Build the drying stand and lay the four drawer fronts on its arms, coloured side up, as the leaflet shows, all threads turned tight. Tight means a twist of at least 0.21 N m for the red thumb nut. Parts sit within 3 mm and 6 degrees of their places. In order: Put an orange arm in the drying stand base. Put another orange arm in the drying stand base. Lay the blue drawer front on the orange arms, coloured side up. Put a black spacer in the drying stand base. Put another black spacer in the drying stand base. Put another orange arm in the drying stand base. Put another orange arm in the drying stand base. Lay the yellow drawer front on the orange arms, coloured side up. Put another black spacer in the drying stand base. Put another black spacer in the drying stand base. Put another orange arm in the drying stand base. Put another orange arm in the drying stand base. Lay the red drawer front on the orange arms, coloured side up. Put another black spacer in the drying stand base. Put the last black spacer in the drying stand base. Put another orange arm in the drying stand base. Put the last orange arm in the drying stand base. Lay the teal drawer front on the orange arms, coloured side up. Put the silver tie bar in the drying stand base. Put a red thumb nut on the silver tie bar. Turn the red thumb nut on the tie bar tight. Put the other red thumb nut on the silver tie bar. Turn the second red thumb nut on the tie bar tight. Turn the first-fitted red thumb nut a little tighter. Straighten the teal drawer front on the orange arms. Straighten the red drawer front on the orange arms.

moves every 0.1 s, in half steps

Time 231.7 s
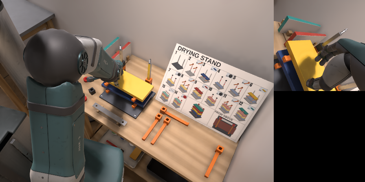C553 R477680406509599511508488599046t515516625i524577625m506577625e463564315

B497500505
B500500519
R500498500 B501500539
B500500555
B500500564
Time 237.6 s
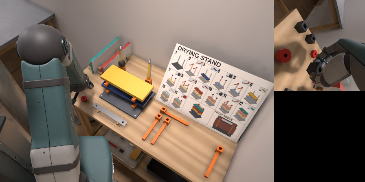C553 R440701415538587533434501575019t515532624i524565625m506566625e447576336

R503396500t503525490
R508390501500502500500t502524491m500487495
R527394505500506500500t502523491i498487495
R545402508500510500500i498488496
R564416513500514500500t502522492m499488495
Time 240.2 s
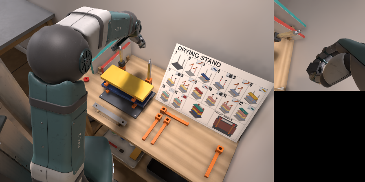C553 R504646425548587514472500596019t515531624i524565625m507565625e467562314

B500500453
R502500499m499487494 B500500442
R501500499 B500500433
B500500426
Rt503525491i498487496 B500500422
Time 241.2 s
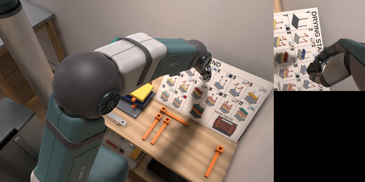C553 R566646379549587490520500598019t515531624i524565625m507565624e480562298

B500500454
B500500467
R500500500 B500500481
R499500502 B498500494
B493500500
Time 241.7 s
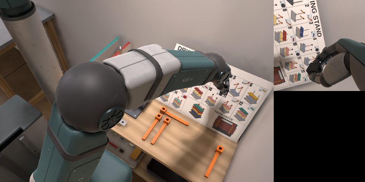C553 R575646365548587485530500595019t515531624i524565625m507565624e482562294

R498498501 B485500502
B476500501
B467500500
B459500500
B452500500
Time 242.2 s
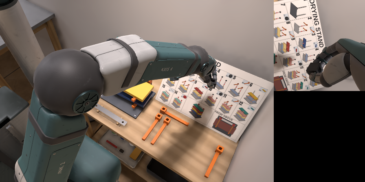C553 R564646373548587485530500596019t515531624i524565625m507565624e471562302

B445500500
B439500500
B435500500
R500500500 B431500500
B429500500
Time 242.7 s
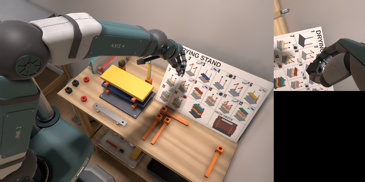C553 R541645389548587485530500596019t515531624i524565625m507565624e445562320

B427500500
B426500501
B426500501
B428500500
B430500500
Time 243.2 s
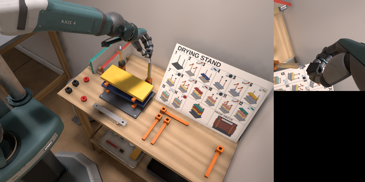C553 R506646413548587485529500596019t515531624i524565625m507565624e414562341

B434500500
Rt502525490 B439500500
B445500500
B451500500
B458500500
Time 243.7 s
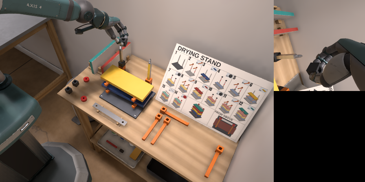C553 R481646430548587485530500596019t515531624i524565625m507565624e388562358

B466500500
Rt502526490m499486494 B475500500
B484500500
B492500500
hold
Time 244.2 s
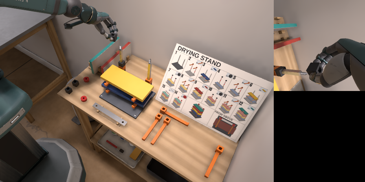C553 R471645437548587485530500596019t515531624i524565625m507565624e378562365

hold
hold
hold
R526500485500506500500
R556500469501512503500
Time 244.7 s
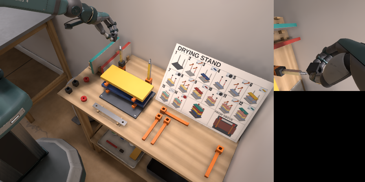C553 R471646437548587485530500595019t515531624i524565625m507565624e379562365

R581500456501518503500
R591498449501520503500
R597498444501520503500
R597498444501520503500
R594500447502518501500
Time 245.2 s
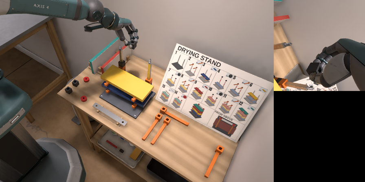C553 R495645424542588478546500589019t515531624i524565625m507565624e391568366

R584500451502516501500
R567504458500512500500
R552510468500508500500
R531518480
R516522490500502500500
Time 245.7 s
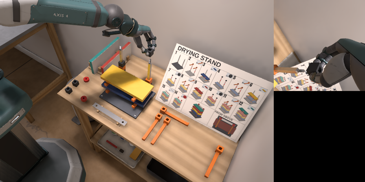C553 R511648415539589475555500584019t515531624i524565625m507565624e401575366

R504522495
R501522498
R500524500
R500526500
R498528499
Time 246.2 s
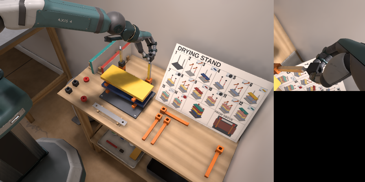C553 R512654414538589475555500583019t515531624i524565625m507565624e403577366

R498528499
R500528500
R500530500
R500536500
R500542500
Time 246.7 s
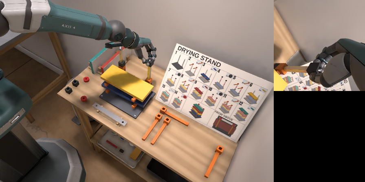C553 R512661414539589475555500583019t515531624i524565625m507565624e405579367

R498556499
R498570499
R500572500
R500566500
R500550500
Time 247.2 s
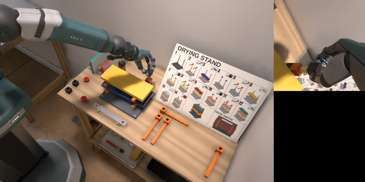C553 R512678414538589475555500583019t515531624i524565625m507565624e410585369

R498536499
R498526499
R500518500
R500510500
hold
